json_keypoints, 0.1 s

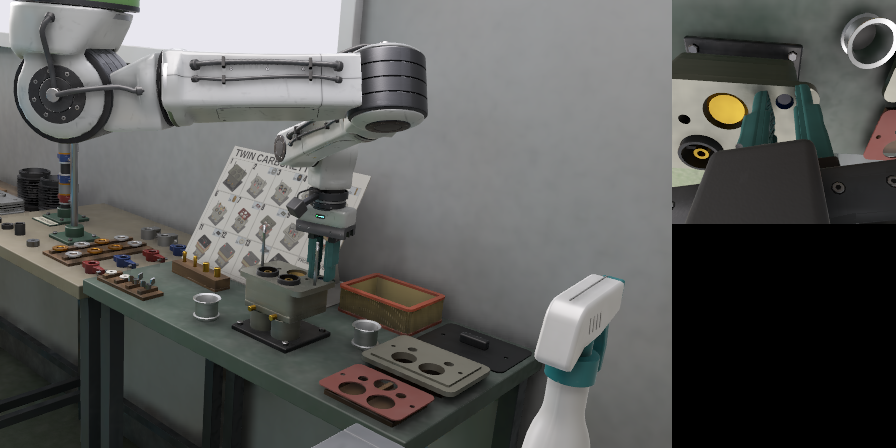R 789 -15 922, 0 1 -100, 27 -96 0, 20. Base. Camera -104 -782 1306, 75 62 -24, 65 -75 8
{"arm": {"points": [789.0, -15.2, 1042.4, 784.0, 4.6, 922.5, 794.6, -33.8, 922.3]}, "base": [0.0, 0.0, 0.000]}

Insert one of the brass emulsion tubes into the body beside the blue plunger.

{}
